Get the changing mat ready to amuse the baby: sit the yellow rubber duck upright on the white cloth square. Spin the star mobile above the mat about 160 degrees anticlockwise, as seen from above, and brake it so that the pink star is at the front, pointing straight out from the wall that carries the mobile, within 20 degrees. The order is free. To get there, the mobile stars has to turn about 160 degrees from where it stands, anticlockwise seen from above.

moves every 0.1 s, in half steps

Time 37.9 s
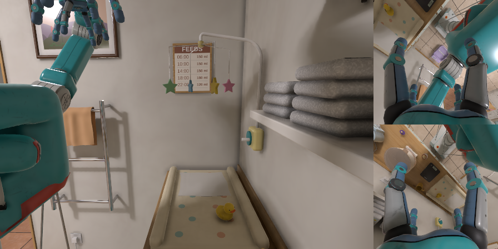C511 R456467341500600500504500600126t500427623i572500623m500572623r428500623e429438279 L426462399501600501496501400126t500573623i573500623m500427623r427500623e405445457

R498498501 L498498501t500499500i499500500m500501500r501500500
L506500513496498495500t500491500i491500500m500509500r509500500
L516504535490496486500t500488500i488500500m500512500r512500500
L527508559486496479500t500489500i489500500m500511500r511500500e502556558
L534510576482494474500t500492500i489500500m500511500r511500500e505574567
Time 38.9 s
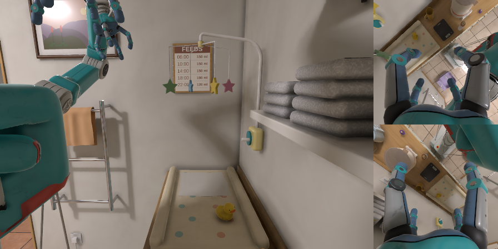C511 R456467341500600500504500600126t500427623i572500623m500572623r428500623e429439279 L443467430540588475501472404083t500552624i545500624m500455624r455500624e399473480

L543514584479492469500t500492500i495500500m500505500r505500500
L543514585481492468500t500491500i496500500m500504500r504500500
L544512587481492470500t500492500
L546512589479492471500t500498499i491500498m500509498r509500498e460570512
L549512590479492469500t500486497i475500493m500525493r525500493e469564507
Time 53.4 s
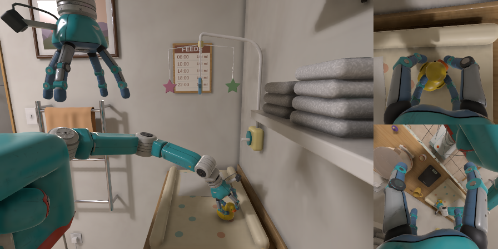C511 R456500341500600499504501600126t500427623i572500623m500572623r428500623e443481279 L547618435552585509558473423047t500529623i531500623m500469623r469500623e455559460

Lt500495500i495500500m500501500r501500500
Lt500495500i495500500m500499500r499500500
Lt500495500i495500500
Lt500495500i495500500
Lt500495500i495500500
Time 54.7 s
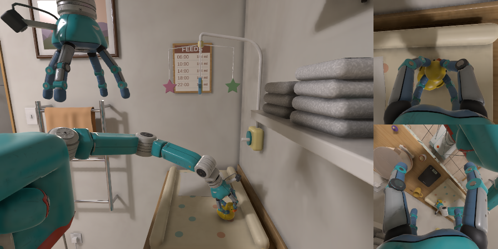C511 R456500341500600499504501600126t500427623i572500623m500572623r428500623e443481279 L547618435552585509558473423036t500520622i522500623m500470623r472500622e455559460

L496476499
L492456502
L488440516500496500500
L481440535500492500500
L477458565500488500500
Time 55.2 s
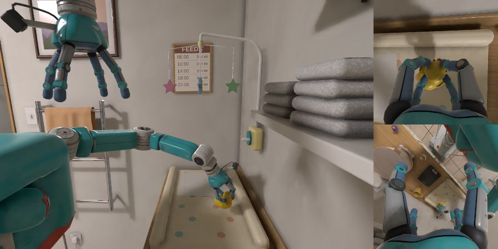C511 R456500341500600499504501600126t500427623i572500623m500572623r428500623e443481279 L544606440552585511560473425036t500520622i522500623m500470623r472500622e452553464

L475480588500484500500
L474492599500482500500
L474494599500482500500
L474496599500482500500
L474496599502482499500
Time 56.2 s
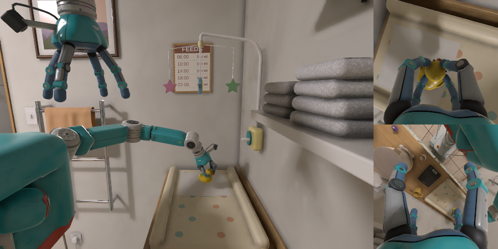C511 R456500341500600499504501600126t500427623i572500623m500572623r428500623e443481279 L531605495545585528582473450036t500520622i522500622m500470623r472500622e436548478

L474498599502482499500
L478504590502484499500
L480512576500486500500m501512497
L489530549500490500500m501512497
L495542526m501512497
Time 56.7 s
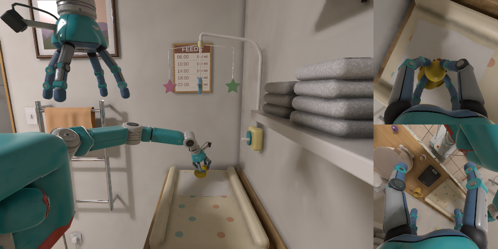C511 R456500341500600499504501600126t500427623i572500623m500572623r428500623e443481279 L526610514541585533588473460036t500520622i522500622m500470623r472500622e436551477

L499540511m501512496
L499530504m501512496
L499522498i490501496m502512496r510501497
L498514499i490501496m502511496r510501497
L498508499i490501496m502511496r510501497
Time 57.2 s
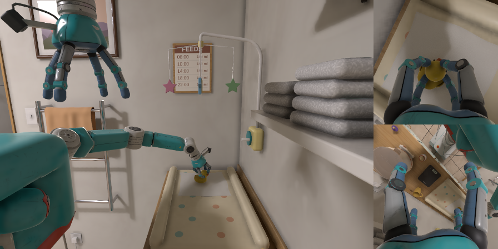C511 R456500341500600499504501600126t500427623i572500623m500572623r428500623e443481279 L526617515541585534588474460036t500520622i522500622m500470623r472500622e438555476

Li490501496m502511496r510501497
L500496500i490501496m502511497r510501497
Li490501496m502511497r510501497
Li490501496m502511497r510501497
Lt500505500i503500499m500496500r496500500
Lt500504499
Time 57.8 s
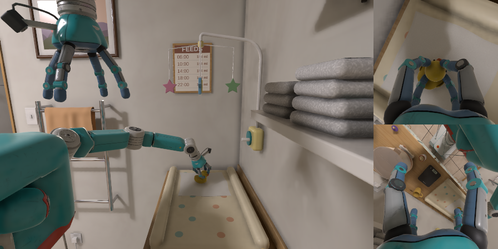C511 R456500341500600499504501600126t500427623i572500623m500572623r428500623e443481279 L527618515541585534588474460037t500520622i522500622m500470623r471500622e438556476

Lt500504499
Lt500505500i503500500m500496500r496500500
Lt500508501i505500501m500495500r495500500
Lt500509501i506500501r494500500
Lt500509501i506500501
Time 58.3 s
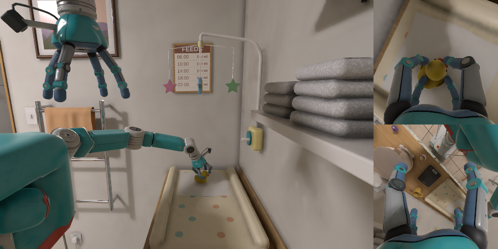C511 R456500341500600499504501600126t500427623i572500623m500572623r428500623e443481279 L527618515541585534588473460053t500530622i528500622m500463623r465500622e438556476

Lt500509501i506500501r497500501
Li506500501
Lt500504500i506500500
Lt500502500i505500500
Li505500500
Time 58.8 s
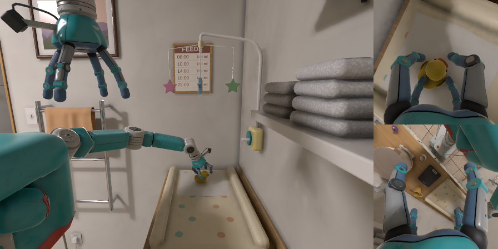C511 R456500341500600499504501600126t500427623i572500623m500572623r428500623e443481279 L527618515541585534588473460063t500539623i536500623m500462623r462500623e438556476

Li504500500
L498494499
L492480494
L484462488
L477444484
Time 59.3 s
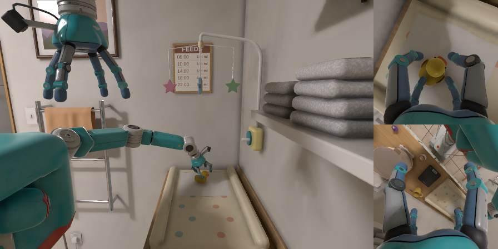C511 R456500341500600499504501600126t500427623i572500623m500572623r428500623e443481279 L525614514541585534588474460064t500539623i539500623m500462623r462500623e435553478

L474430480
L476414480
L477408479
L481418483
L484438488
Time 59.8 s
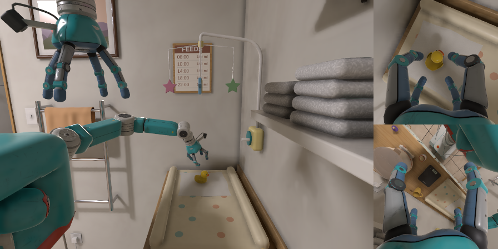C511 R456500341500600499504501600126t500427623i572500623m500572623r428500623e443481279 L519593509541585534588474460064t500539623i540500623m500462623r462500623e425540483

L492466494
L498488499
hold
hold
hold
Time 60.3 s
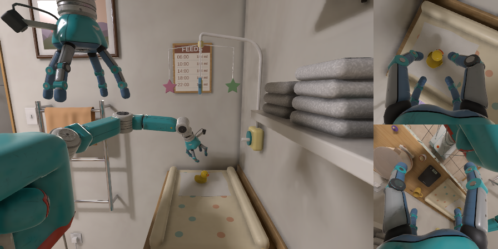C511 R456500341500600499504501600126t500427623i572500623m500572623r428500623e443481279 L518589508541585534588474460064t500539623i540500623m500462623r462500623e424538483

hold
hold
hold
hold
hold
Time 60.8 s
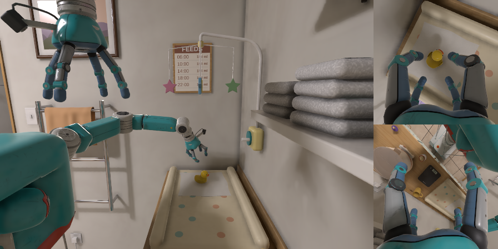C511 R456500341500600499504501600126t500427623i572500623m500572623r428500623e443481279 L518589508541585534588474460064t500539623i540500623m500462623r462500623e424538483

done
